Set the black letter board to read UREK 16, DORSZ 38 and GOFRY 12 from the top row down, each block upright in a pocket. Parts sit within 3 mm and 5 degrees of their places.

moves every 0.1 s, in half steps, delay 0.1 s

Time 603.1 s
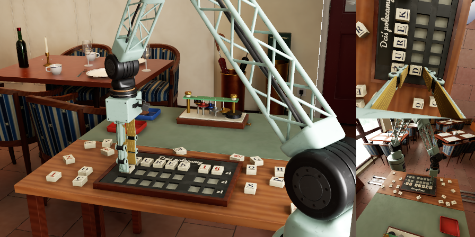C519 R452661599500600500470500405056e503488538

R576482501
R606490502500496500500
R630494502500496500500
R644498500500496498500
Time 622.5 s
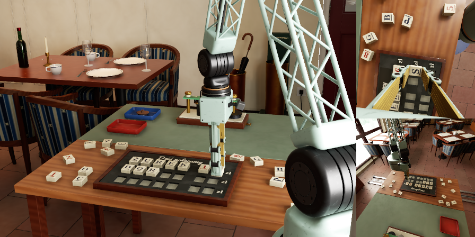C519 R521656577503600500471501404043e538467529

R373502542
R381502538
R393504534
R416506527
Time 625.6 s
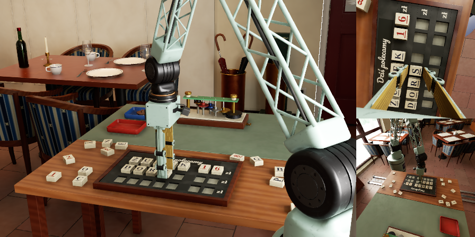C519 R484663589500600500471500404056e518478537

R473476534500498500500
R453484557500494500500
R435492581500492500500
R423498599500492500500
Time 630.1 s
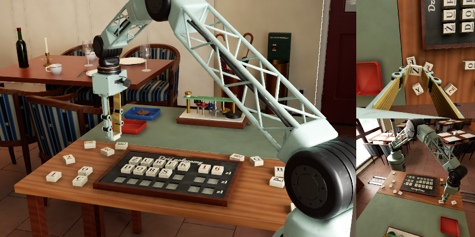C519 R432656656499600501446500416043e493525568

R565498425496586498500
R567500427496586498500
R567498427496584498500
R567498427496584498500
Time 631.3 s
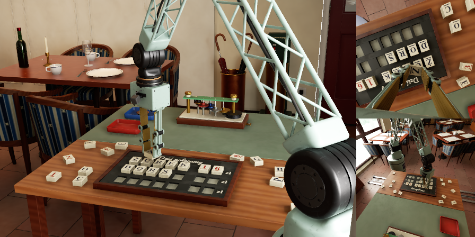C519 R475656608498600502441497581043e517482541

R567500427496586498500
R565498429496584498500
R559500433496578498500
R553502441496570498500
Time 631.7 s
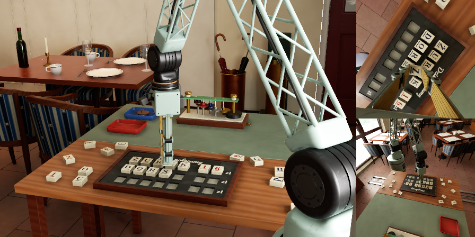C519 R487656595499600502490498599043e522476536

R541506453496554498500
R529512466496538498500
R516520482498524498500
R510522490498512498500
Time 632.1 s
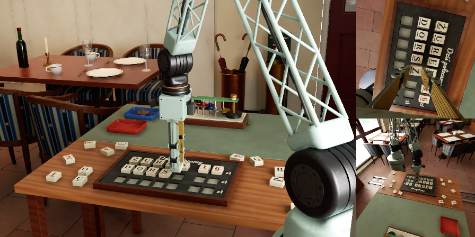C519 R494658586499600501526499597043e526472532

R504520496498504500500
R500514500
R500508502
hold
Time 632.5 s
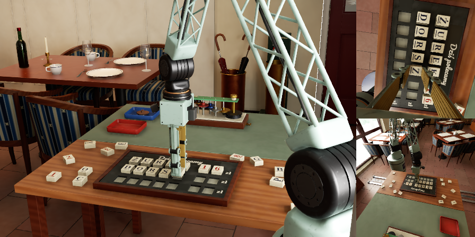C519 R495661585500600500529500596043e525474535

hold
hold
hold
R498502500500502500500
R498506500
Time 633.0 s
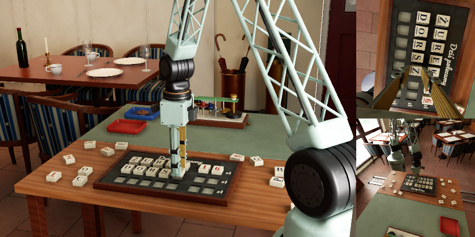C519 R495661586500600500529500596043e525474535

R498508500
R500510500
R500510500
R500512500
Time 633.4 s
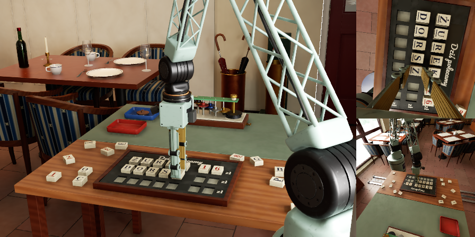C519 R495664586500600500530500595043e524476536

hold
hold
R500500500502500500513
hold
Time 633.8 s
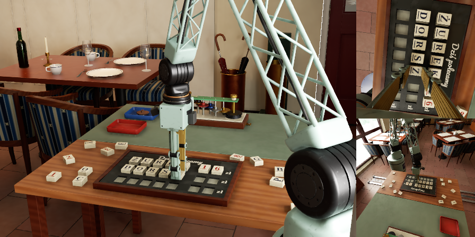C519 R495664586500600501530500595043e524476537

R500500500500500500500
hold
hold
R500492500
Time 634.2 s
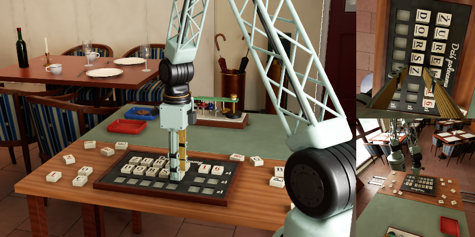C519 R495664586500600501530500595056e524476537

R500478500
R494470506500496500500
R482472516500492500500
R459482535500482500500
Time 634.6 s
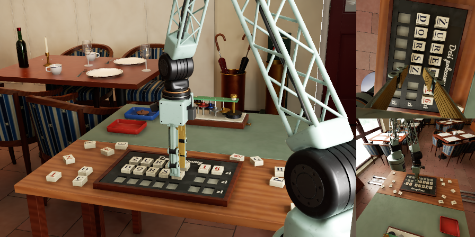C519 R494660586499600501528499596056e525474534

R435488555500470498500
R411494577500460498500
R397498588500452500500
R391502596500450502500
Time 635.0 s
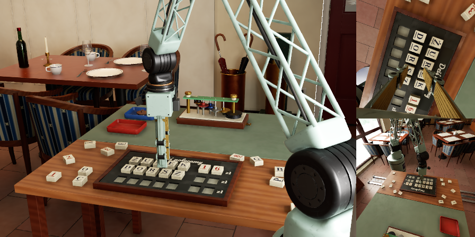C519 R480657599501600500506500600056e520478537

R387502598502448502500
R384502600504448504500
R387502598504448504500
R387504598504448504500
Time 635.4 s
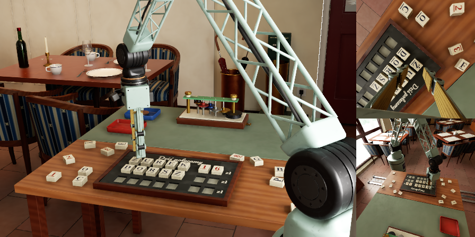C519 R454657621501600499465502594056e504496550

R385508598504446504500
R393512594504450506500
R405516585504456506500
R427518565506466506500
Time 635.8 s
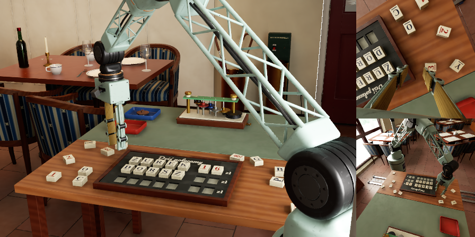C519 R432659640501600498434502575056e493515560

R449520543506478504500
R474514524506488504500
hold
hold
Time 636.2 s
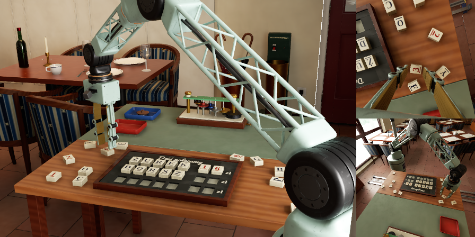C519 R425662646501600499426501567056e488523563

hold
R502502500
R502512502500502502500
R502522502
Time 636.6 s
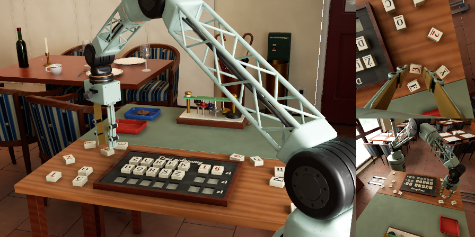C519 R426662646499600501427499568056e489522563

R500530500
R500528498
R500516500
hold
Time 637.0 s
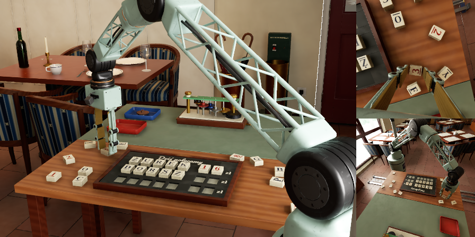C519 R426668646499600500427499568056e488525564

hold
hold
R500502500500500500478
hold
hold
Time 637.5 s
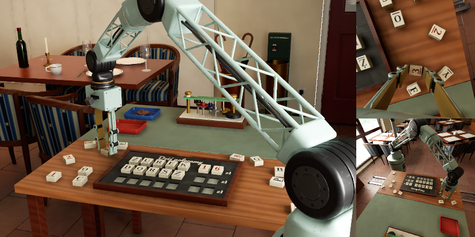C519 R426668647499600500427499568055e488525564

hold
hold
hold
R500496500
R500484500
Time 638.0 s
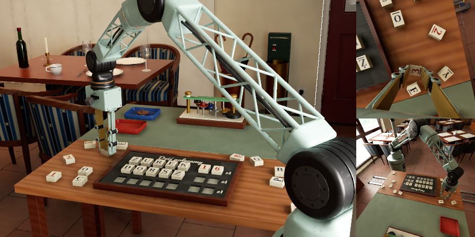C519 R426668647499600500427499568043e488525564

R502468498
R512456490500492500500
R526454480500482498500
R551460461500466498500
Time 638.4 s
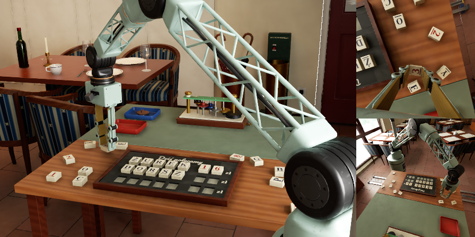C519 R427661645499600501424499565043e491518561

R575472443498452498500
R597484425498436500500
R609494416498428498500
R615498412498424496500
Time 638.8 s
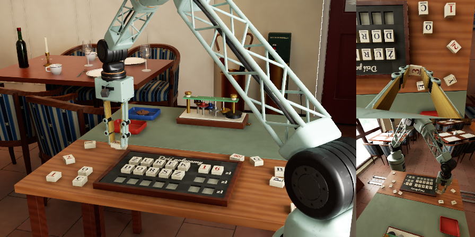C519 R443656633498600502406497533043e502500552

R617500412498424494500
R617500412496424494500
R617500412496422494500
R615498414496424494500
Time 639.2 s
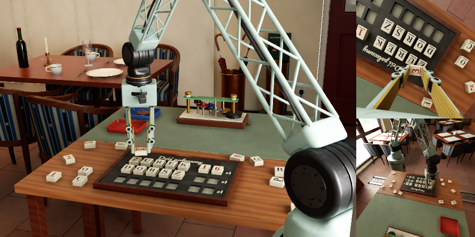C519 R467656615497600503402498478043e515484543

R615500412496424494500
R615500414496424494500
R611500416496426494500
R603500420496432494500
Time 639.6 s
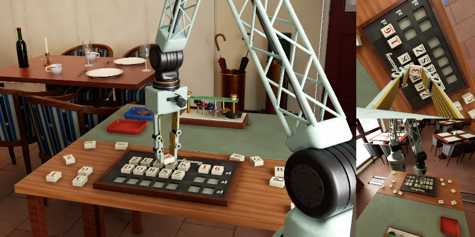C519 R491656597497600503428500431043e528474535

R595500427496436494500
R577506443496450496500
R557512457496462496500
R534518475498476496500
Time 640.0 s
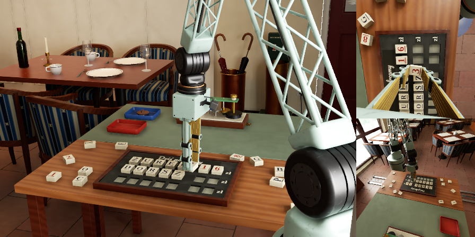C519 R509657583497600502462501408043e536468531

R518522486498486496500
R506522496
R502518500
R500508500
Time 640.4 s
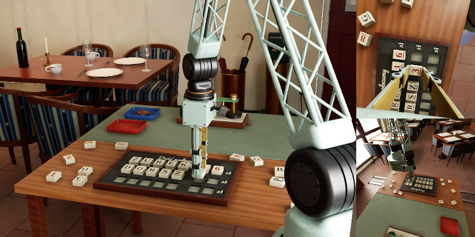C519 R512660580499600501470500404043e535470533

hold
R500500500
hold
hold
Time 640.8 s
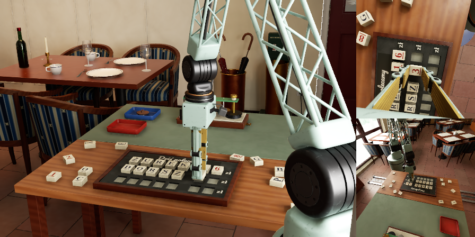C519 R512662580499600500470500405043e535471534

R500502500
R500506502
R502508502
R502508502
R500510500
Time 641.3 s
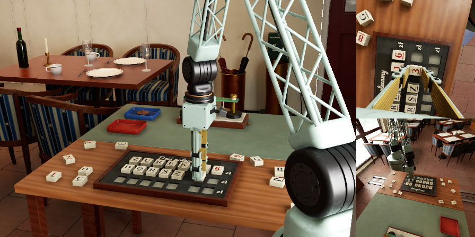C519 R512663580499600500470500405043e535471535

R500512500
R500508500
hold
hold
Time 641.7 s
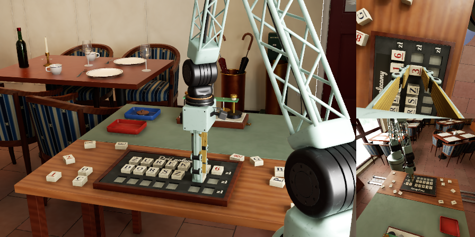C519 R513665580499600500470500405043e534472536

R500500500500500500513
hold
hold
hold
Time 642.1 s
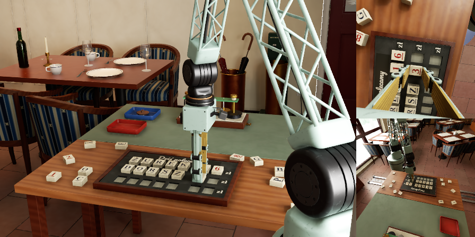C519 R513665580499600500470500405056e534472536

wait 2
R500496500
R500484500
R502472504500496500500
R508470512500490500500
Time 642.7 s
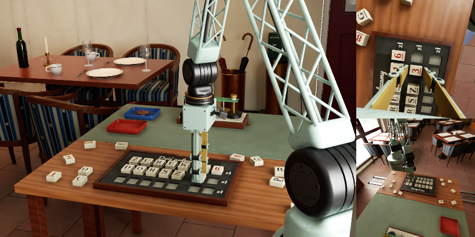C519 R513663580499600500470500404056e535471534

R520478524500480500500
R537486545500466500500
R551490563500452500500
R561496575500440498500
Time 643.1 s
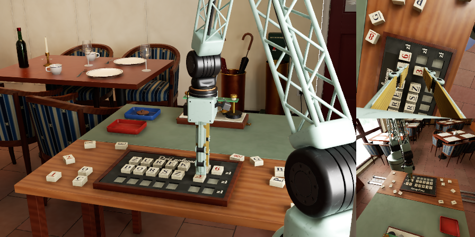C519 R516658585499600501484500401056e539470534

R565500581502434498500
R569502585502432498500
R571500585502432498500
R571502587504430498500
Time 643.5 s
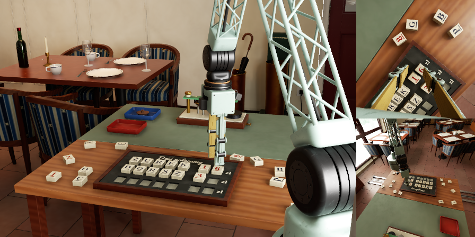C519 R531658603498600499535500406056e550474544

R569508585504432498500
R563514577504438498500
R553518565504448498500
R537516545504464496500
